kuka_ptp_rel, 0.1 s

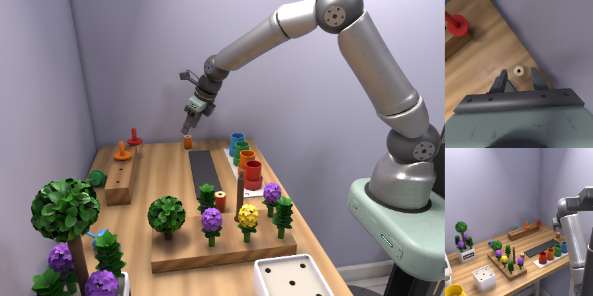R joints 12 32 -28 95 28 32 -22, 576 -343 78, 37 -24 -90, -54 -84 0, 50. Torso joints 440. Base. Camera 648 626 462, -17 -89 -43, -98 18 1

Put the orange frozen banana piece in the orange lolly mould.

PTP_REL {A1 0.38, A2 0.57, A3 0.54, A4 0.23, A5 0.46, A6 -0.86, A7 -0.43}
